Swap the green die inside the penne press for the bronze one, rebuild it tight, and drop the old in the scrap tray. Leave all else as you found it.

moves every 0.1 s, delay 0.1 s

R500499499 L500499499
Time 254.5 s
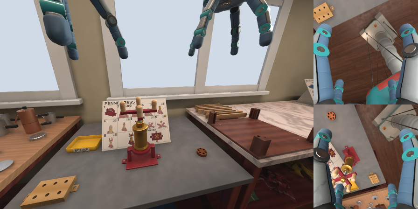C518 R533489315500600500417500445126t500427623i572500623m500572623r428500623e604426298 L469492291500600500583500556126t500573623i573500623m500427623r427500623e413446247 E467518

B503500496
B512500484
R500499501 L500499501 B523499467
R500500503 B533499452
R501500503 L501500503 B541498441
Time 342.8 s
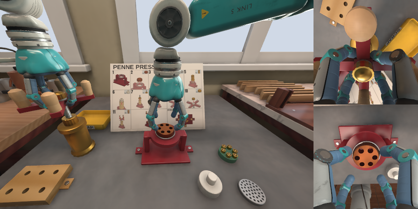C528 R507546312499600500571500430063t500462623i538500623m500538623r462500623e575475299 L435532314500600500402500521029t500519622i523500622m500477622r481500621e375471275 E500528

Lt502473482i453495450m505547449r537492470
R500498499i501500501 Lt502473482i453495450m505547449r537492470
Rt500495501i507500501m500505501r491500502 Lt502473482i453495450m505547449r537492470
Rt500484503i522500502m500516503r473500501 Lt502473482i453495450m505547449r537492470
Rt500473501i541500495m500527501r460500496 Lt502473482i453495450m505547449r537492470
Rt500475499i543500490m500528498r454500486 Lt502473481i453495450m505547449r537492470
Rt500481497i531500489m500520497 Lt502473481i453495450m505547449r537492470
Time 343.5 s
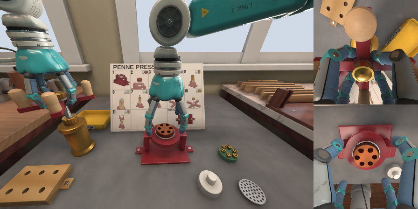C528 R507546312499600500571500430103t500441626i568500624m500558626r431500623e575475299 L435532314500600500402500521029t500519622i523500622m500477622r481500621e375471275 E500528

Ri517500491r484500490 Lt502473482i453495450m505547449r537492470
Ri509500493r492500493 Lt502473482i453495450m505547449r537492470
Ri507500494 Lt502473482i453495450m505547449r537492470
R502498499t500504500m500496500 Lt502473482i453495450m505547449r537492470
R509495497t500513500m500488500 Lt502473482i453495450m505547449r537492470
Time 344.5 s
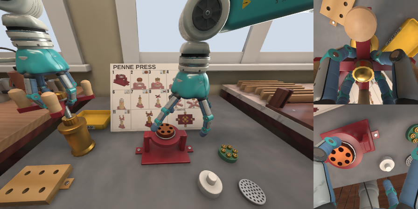C528 R522544309499600500543500410098t500443624i596500609m500555624r404500608e588473297 L435532314500600500402500521029t500519622i523500622m500477622r481500621e375471275 E500528

R548499490500551500500t500506500m500489500 Lt502473482i453495450m505547449r537492470
R547501491500550500500t500507500m500489500 Lt502473481i453495450m505547449r537492470
R545509491500547500500t500508500m500488500 Lt502473482i453495450m505547450r537492471
R541519491500541500500t500508500m500488500e532506479 Lt502473482i453495450m505547449r537492470
R530532493500525500500t500508500m500488500e521513485 Lt502473482i453495450m505547449r537492470
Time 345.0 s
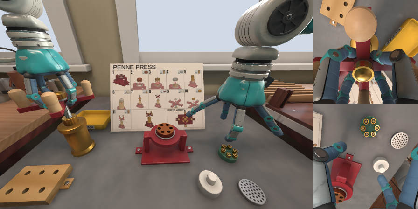C528 R546546305500600500461500408075t500452624i596500609m500540624r404500608e612473287 L435532314500600500402500521029t500519622i523500622m500477622r481500622e375471275 E500528

R518540496t500509500m500487500e509522492 Lt502473482i453495450m505547449r537492470
R509538498t500512500m500487500e502522497 Lt502473482i453495450m505547449r537492470
R503529499t500513500m500487500e497518500 Lt502473482i453495450m505547449r537492470
R500515499t500513499m500493499e497509501 Lt502473481i453495450m505547449r537492470
Rt500513499m500493499 Lt502473482i453495450m505547449r537492470
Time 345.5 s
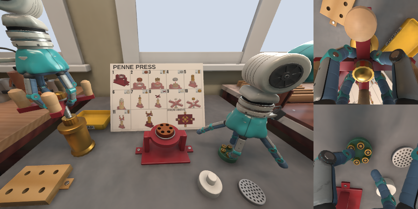C528 R556566303500600499442499419037t500470624i596500609m500520624r404500608e618482282 L435532314500600500402500521029t500519622i523500622m500477622r481500622e375471275 E500528

Rt500513500 Lt502473482i453495450m505547449r537492470
Rt500503498m500492497r500500501 Lt502473482i453495450m505547449r537492470
Rt500502500m500498500 Lt502473482i453495450m505547449r537492470
Rt500506498m500493497 Lt502473482i453495450m505547449r537492470
Rt500520490i497500503m500476484r504500504 Lt502473482i453495450m505547449r537492470
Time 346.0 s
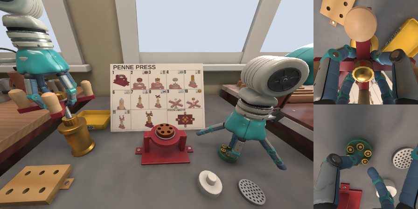C528 R555567303500600500442500419019t500481622i596500609m500513622r404500608e617483282 L435532314500600500402500521029t500519622i523500622m500477622r481500621e375471275 E500528

Rt500502501i500500499m500502501r500500499 Lt502473482i453495450m505547449r537492470
Rt500506497i499500501m500490495r501500501 Lt502473482i453495450m505547449r537492470
Rt500493505i501500499m500512507r498500498 Lt502473482i453495450m505547449r537492470
Rt500495503i503500498 Lt502473481i453495450m505547449r537492470
R500499499i502500498 Lt502473481i453495450m505547449r537492470
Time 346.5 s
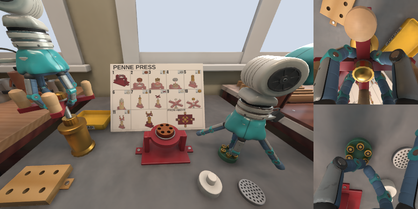C528 R555567303500600500442500419004t500489621i594500610m500507620r404500609e617483282 L435532314500600500402500521029t500519622i523500622m500477622r481500621e375471275 E500528

R499503500r498500498 Lt502473482i453495450m505547449r537492470
R498507500 Lt502473482i453495450m505547449r537492470
R498509499 Lt502473482i453495450m505547449r537492470
R499508499 Lt502473482i453495450m505547449r537492470
R500504499 Lt502473482i453495450m505547449r537492470
